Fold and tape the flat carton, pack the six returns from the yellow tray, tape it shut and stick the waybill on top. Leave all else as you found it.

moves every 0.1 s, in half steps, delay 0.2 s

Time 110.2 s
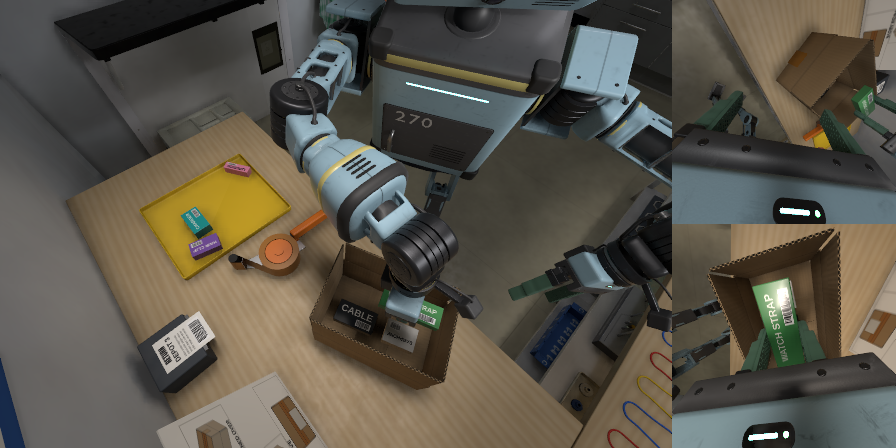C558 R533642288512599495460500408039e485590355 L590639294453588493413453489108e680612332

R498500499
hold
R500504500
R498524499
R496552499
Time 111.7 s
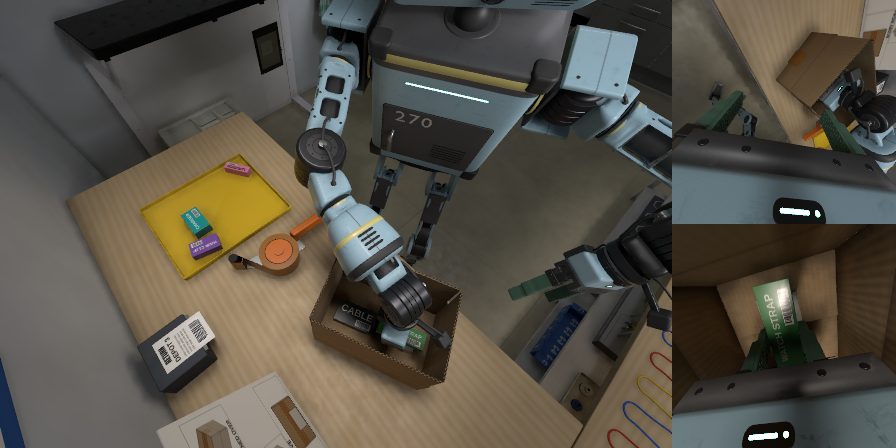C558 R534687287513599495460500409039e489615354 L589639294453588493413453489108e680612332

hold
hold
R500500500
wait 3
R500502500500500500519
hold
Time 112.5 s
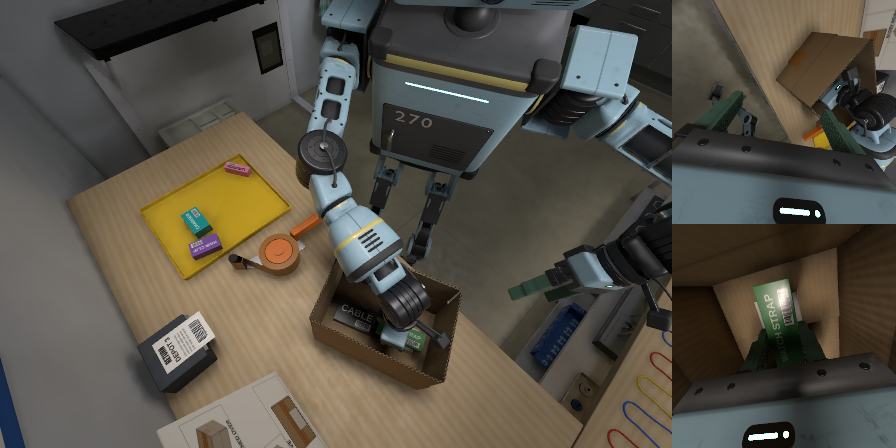C558 R534688287513599494460500409039e489615354 L589639294453588493413453489108e680612332

hold
hold
R500498500
R500484500
R500464500
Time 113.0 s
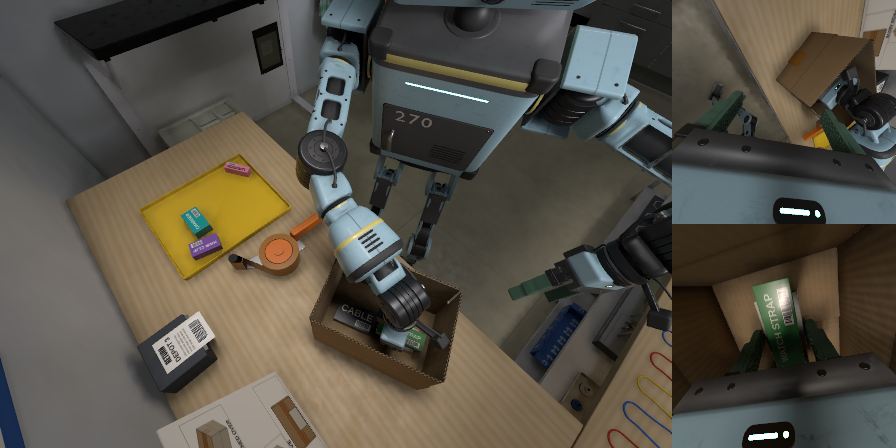C558 R534688287513599494460500409058e490615354 L589639294453588493413453489108e680612332

R498432499
R498402499
R500382500
R499378502502500501503
R469392514
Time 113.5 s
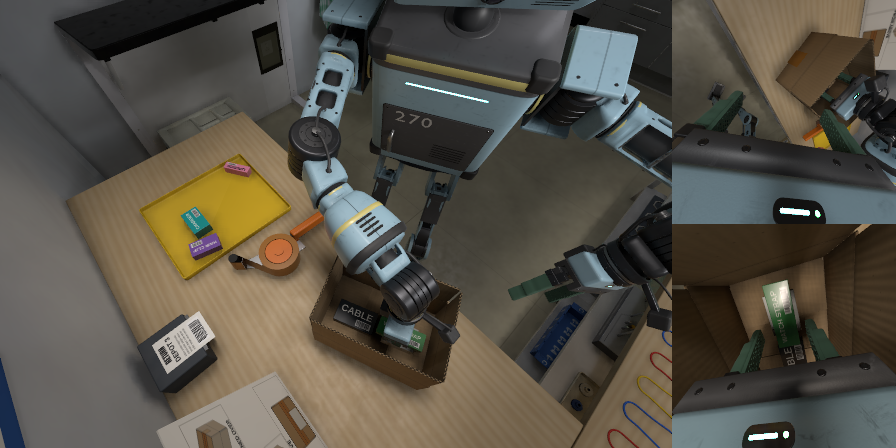C558 R534667287513599494460500409058e486604354 L589639294453588493413453489108e680612332

R431412530501500502504
R397442548504502509500
R380470557506504516500
R374494562507506519500
R374504562510506517500
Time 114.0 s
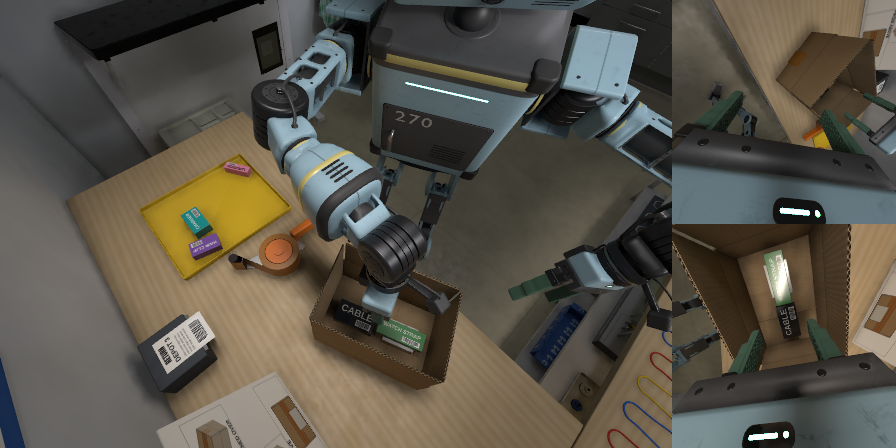C558 R514647296506600496458499409063e468590362 L589639294453588493413453489108e680612332

R374510564508506515500
R373514566506506514503
R375518566506506514500e426496568
R380520563505506512504e435496569
R382522564505506510500
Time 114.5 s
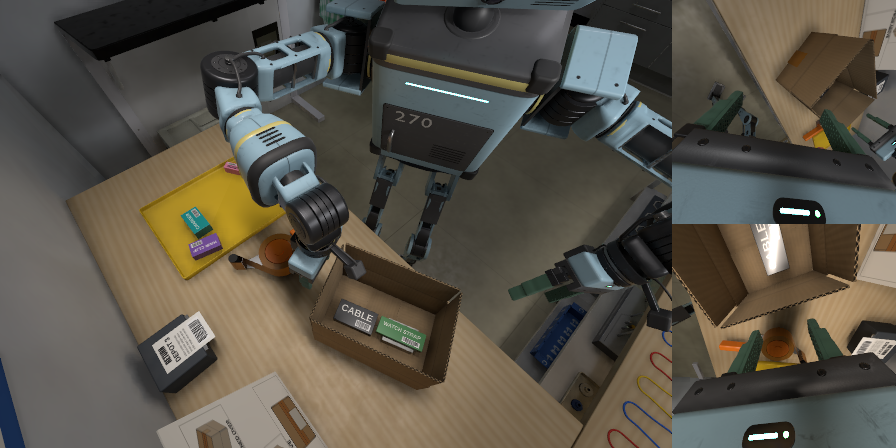C558 R481649313491600501453497412066e445588378 L589639294453588493413453489108e680612332

R382524564505506510500
R382526564504508509500
R384528565502508507500
R386530565503508505500e462510576
R384530565504508507504e468510576
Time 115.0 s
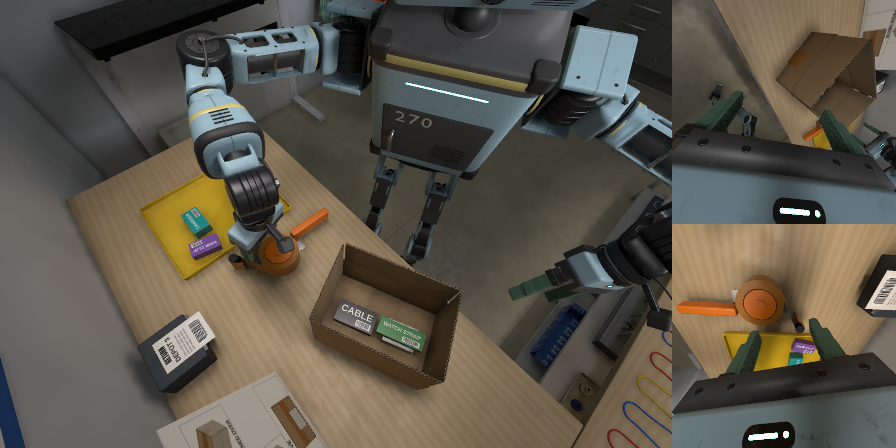C558 R448656331484599505448496415067e430591399 L589639294453588493413453489108e680612332

R386532565502510507500
R387538568503510505500
R388538566503512503500
R390540566503514503503
R396542564502516501500
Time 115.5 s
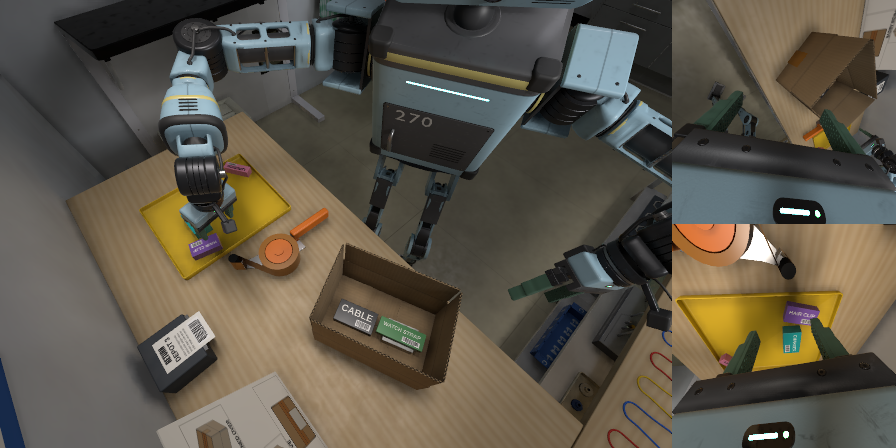C558 R417665349480598510440496420071e423596419 L589639294453588493413453489108e680612332

R408544561502516499500
R430542547503518497500e497510518
R456536531501518496500
R479520515501512498500
R494506507501506498505
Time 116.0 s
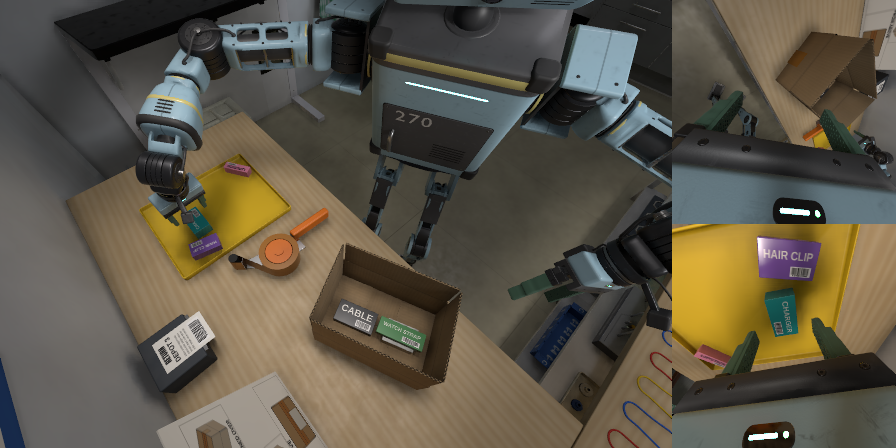C558 R396677363485598515428499430074e421601426 L589640294453588493413453488108e680612332

hold
R500500500500500500497
hold
hold
R504522499
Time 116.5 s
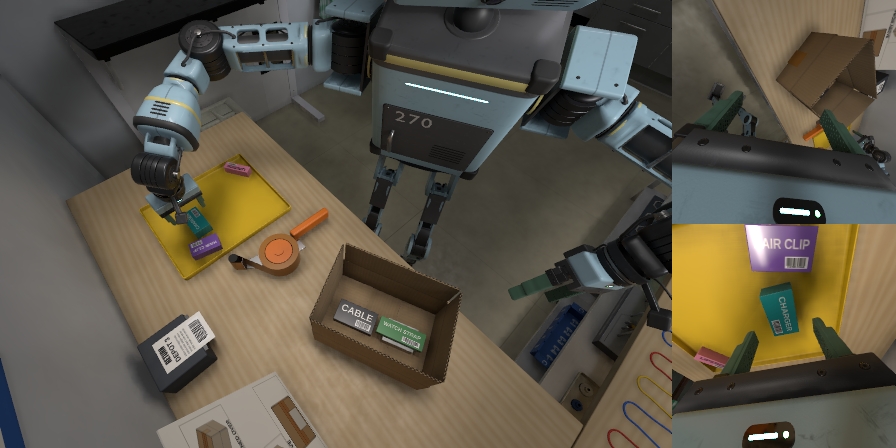C558 R395677364486598515427500432077e421601426 L589639294453588493413453489108e680612332

R507544498
R504556499
R502554499
R502548501
R500536500
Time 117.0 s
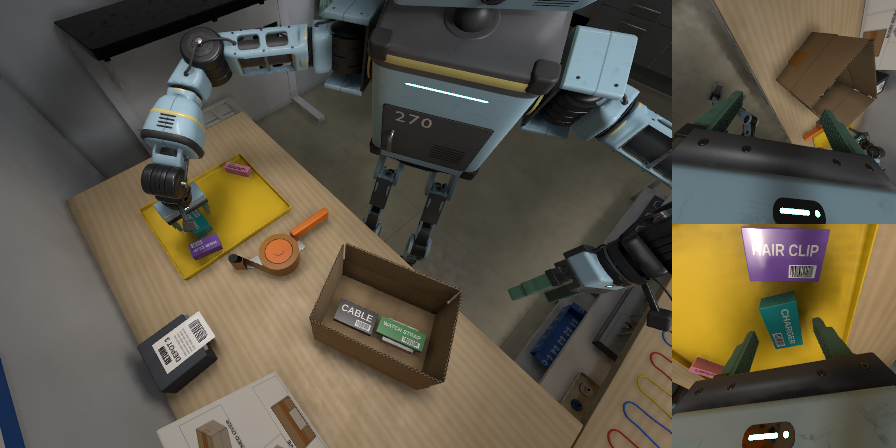C558 R396688363486598516426500432077e422605423 L589639294453588493413453489108e680612332

R500520500
hold
hold
R500500500500500500468
hold
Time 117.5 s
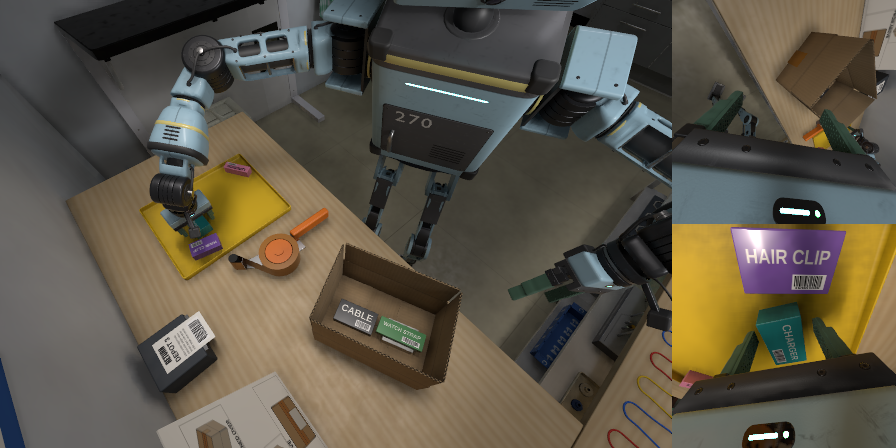C558 R396693363486598515426500432077e422607422 L589639294453588493413453489108e680612332

R500502500
hold
hold
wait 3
R506478493
R517454484
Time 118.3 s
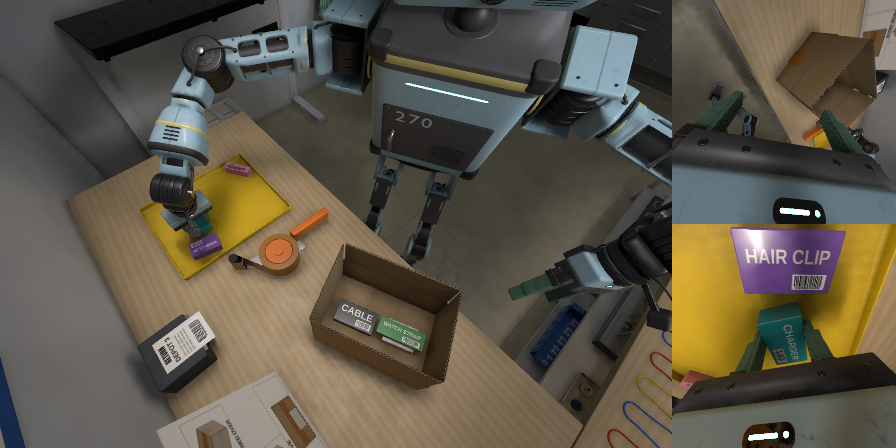C558 R396693363486598515426500432050e422607422 L589639294453588493413453489108e680612332

R539430465497496495500
R560422451495492490500e502468492
R578422439493488488500e504468478
R589430436493486488500e506474473
R595438436493486488500e508480465
